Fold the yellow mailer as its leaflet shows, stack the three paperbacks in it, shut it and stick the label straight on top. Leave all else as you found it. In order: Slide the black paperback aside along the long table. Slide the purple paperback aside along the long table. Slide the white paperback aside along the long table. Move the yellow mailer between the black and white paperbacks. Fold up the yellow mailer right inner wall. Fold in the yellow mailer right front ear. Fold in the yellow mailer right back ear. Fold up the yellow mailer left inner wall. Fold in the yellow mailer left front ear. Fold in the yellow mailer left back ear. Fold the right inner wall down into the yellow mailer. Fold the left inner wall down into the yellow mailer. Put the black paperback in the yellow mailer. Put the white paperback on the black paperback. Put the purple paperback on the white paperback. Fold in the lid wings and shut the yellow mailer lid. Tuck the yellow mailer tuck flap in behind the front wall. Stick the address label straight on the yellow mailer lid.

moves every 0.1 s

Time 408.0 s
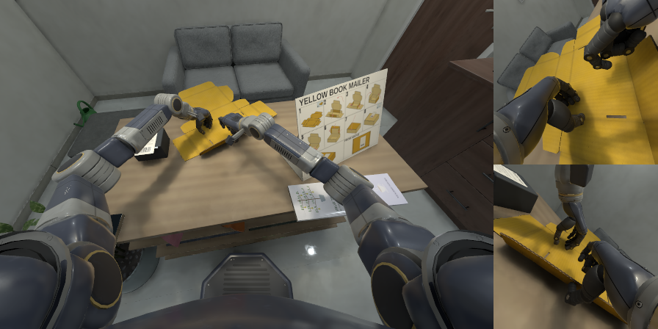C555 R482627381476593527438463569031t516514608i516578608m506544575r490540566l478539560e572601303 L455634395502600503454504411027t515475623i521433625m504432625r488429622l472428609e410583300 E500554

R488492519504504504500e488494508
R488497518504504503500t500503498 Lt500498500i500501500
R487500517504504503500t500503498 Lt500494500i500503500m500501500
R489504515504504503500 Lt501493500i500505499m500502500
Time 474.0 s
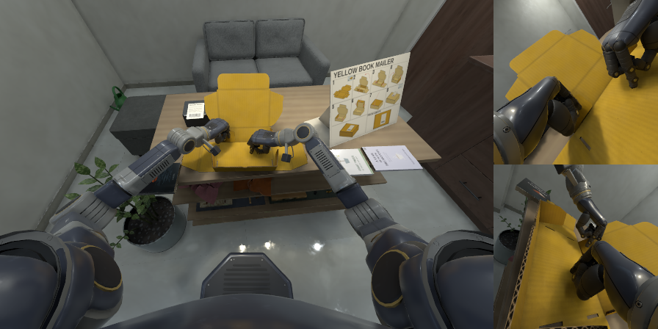C555 R509635362466593513413464533000t521544580i517550625m506544574r490540566l478539560e587613284 L482629378526589538450546427000t521456580i517452625m506457574r490459566l478461560e404602282 E500554

Ri498512502 Li499497501
Ri498512502
Ri498512502
Ri498512502
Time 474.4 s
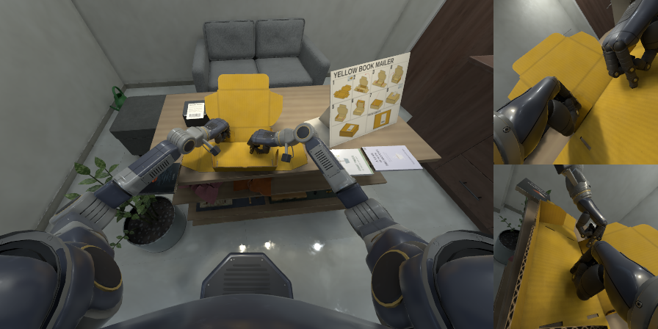C555 R509635362466593513413464533000t521544580i517550625m506544574r490540566l478539560e587613284 L482629378526589538450546427000t521456580i517450625m506457574r490459566l478461560e404602282 E500554

Ri498512502 Li500500499
Ri498512502 Li500501500
Ri498512502 Li499498501
Ri498512502 Li499495502
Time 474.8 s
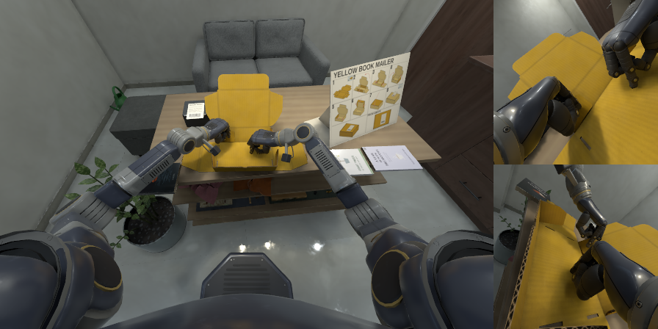C555 R509635362466593513413464533000t521544580i517550625m506544574r490540566l478539560e587613284 L482629378526589538450546427000t521456580i517449625m506457574r490459566l478461560e404602282 E500554

Ri498512502 Li500501500
Ri498512502 L496499499500501500500i500503499
Ri498512502 L483489492501506501500i500502499
Ri498512502 L470480489500512505500i500502499
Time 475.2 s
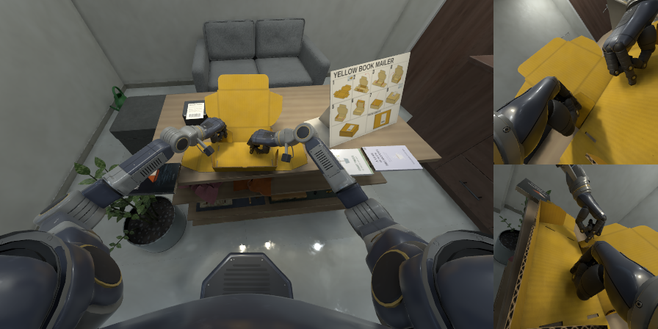C555 R509635361466593513413464533000t521544580i517550625m506544574r490540566l478539560e587613284 L477625376527589537444546431000t521456580i517452624m506457574r490459566l478461560e400598281 E500554

Ri498512502 L470480501497514514500i500502499
Ri498512502 L477484516495515521500
Ri498512502 L483486523495516524500i500502500
Ri498512502 L484490520495514523500
